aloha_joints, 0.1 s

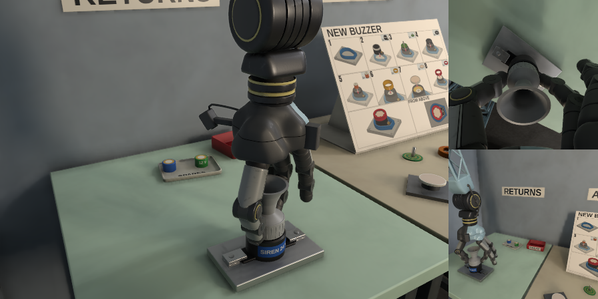R joints 21 20 18 138 -15 23 62, 482 -39 71, 1 0 -100, 60 -80 1, 46, tips 0 -36 175, 30 94 176, 0 33 178, -30 96 175. Torso joints 477. Camera 90 199 374, 84 -37 -39, -41 -91 -2
[0.372, 0.340, 0.307, 2.416, -0.261, 0.400, 1.089, 0.30, 0.000, -0.036, 0.175, 0.030, 0.094, 0.176, 0.000, 0.033, 0.178, -0.030, 0.096, 0.175, 0.477]

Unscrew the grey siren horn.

[0.490, 0.357, 0.441, 2.416, -0.383, 0.418, 0.745, 0.20, 0.000, -0.007, 0.165, 0.030, 0.095, 0.176, 0.000, -0.010, 0.159, -0.030, 0.095, 0.176, 0.477]
